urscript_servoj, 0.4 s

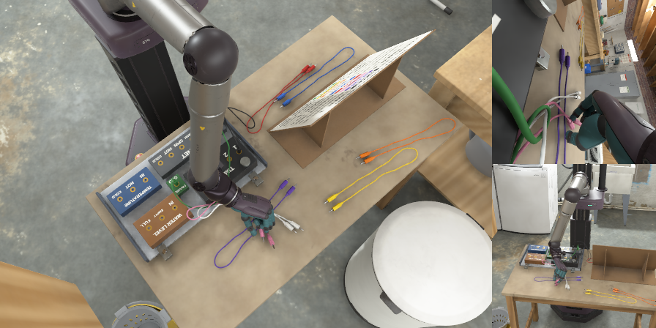R joints 1 85 -18 87 -38 -55 -23, 613 -66 2, 53 -27 -81, 52 85 6, 11, tips 11 26 125, 16 59 126, 6 43 74, -10 40 66, -22 39 60. Torso joints 867. Base. Camera 845 -233 1149, -33 21 -92, 63 77 -5
servoj([0.0103, 1.4866, -0.3216, 1.5157, -0.6573, -0.9606, -0.4031])
rq_move(227)
set_thumb([0.011, 0.026, 0.125])
set_index([0.016, 0.059, 0.126])
set_middle([0.006, 0.043, 0.074])
set_ring([-0.010, 0.040, 0.066])
set_little([-0.022, 0.039, 0.060])
set_torso([0.867])
set_base([0.000, 0.000, 0.0000])

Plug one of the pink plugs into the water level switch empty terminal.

servoj([0.0143, 1.4986, -0.3216, 1.5019, -0.6616, -0.9528, -0.3979])
rq_move(255)
set_thumb([0.015, 0.040, 0.122])
set_index([0.018, 0.047, 0.122])
set_middle([0.006, 0.043, 0.072])
set_ring([-0.010, 0.040, 0.063])
set_little([-0.021, 0.040, 0.058])
set_base([0.000, 0.000, -0.0004])
